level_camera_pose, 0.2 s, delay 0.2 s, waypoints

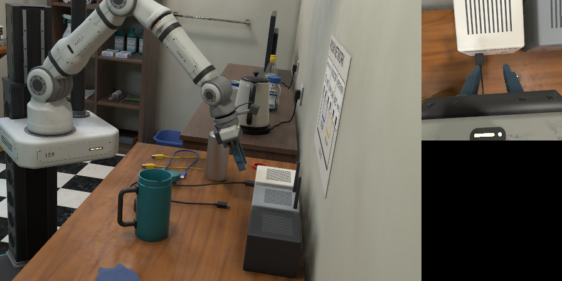R 139 512 1358, 42 91 -7, -13 -2 -99, 40. Base. Camera 627, 3 31 95, 100 -9 0
R535628589542591493487498401040 B500500500

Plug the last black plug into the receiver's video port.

R520640577540591494486500401040
